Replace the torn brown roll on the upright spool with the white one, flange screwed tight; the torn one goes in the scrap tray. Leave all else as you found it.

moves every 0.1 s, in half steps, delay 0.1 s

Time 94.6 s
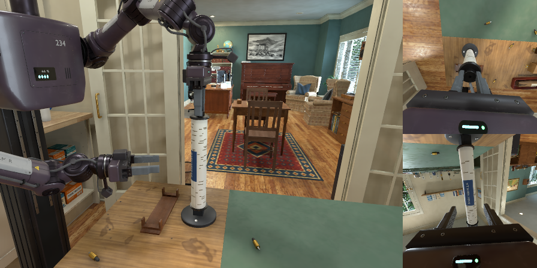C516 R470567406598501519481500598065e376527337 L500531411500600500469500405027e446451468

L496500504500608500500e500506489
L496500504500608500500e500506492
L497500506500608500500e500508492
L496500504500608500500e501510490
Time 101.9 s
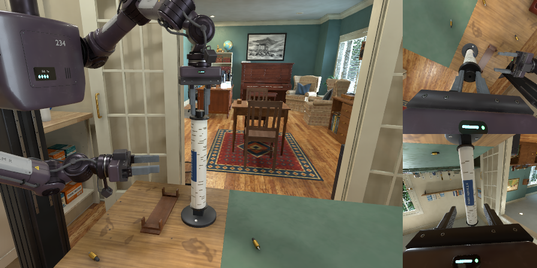C516 R470567406598501519481500598065e376527337 L499531411500600500400500490026e446451468

L499500504501608501500e497506492
L497500503500608500500
L496500504500606500500
L496500504500570500500e494498491
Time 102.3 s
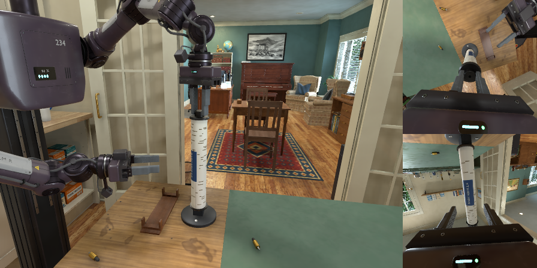C516 R470567406598501519481500598065e376527337 L500531411500600500426500567026e445449468

L497500506500526500500
L499500504
hold
L497500503501500501515
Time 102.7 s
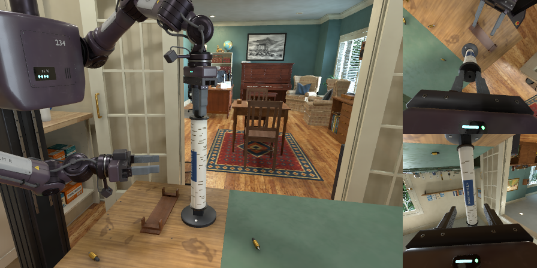C516 R470567406598501519481500598065e376527337 L499531411500600500451500587026e444448468

L497500503500500500512
hold
hold
L499498504500496500500
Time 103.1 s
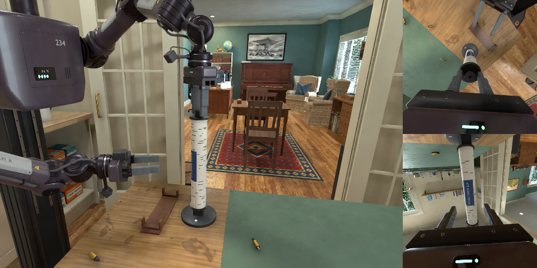C516 R470567406598501519481500598065e376527337 L499532411500600500451500587041e444448468

L499498504500464500500
L497498503500422500500
L496500504500402500500
L496500504500398500500
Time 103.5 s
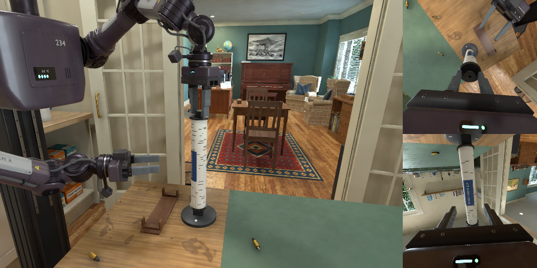C516 R470567406598501519481500598065e376527337 L500531411500600500427500569038e445450468

L497498503500396500500
L497500503500396500500e506522489
L496500504500398500500e501510490
L497498506500398500500e500506492
